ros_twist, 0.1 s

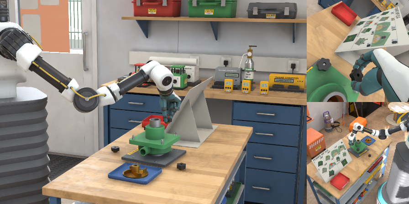R 584 -344 152, 0 -1 -100, 76 65 0, 28, tips 12 25 124, 24 67 125, 7 70 126, -10 43 56, -22 42 51. Base. Camera -381 -1957 615, 48 86 -20, 87 -49 1

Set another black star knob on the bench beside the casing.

twist: {linear: {x: -0.082, y: 0.216, z: -0.035}, angular: {x: 0.02, y: -0.07, z: -0.23}}
gripper: {position: 0.013}
thumb: {thumb_x: 0.011, thumb_y: 0.025, thumb_z: -0.008}
index: {index_x: 0.000, index_y: 0.000, index_z: 0.000}
middle: {middle_x: 0.000, middle_y: 0.000, middle_z: 0.000}
ring: {ring_x: 0.000, ring_y: 0.000, ring_z: 0.000}
little: {little_x: 0.000, little_y: 0.000, little_z: 0.000}
cmd_vel: {linear: {x: 0.000, y: 0.000}, angular: {z: 0.00}}
